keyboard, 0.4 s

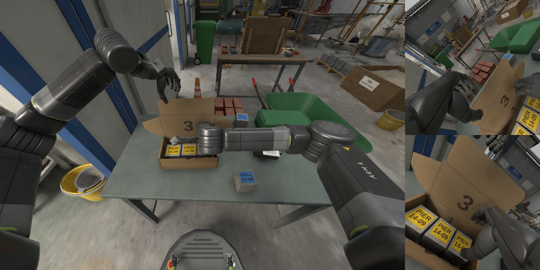R -8 447 391, -3 97 24, -10 -24 97, 73, tips 15 3 124, 21 91 125, 4 91 125, -13 92 122, -28 93 108. L -119 272 465, 8 99 15, -47 17 -87, 57, tips 15 -11 125, 21 -83 125, 4 -83 125, -13 -84 122, -27 -85 109. Base. Head 0 45. Camera 601, 0 73 68, 100 0 0

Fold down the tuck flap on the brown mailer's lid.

R> a18 r2 w2 i15 q4 j2 x1 L> a1
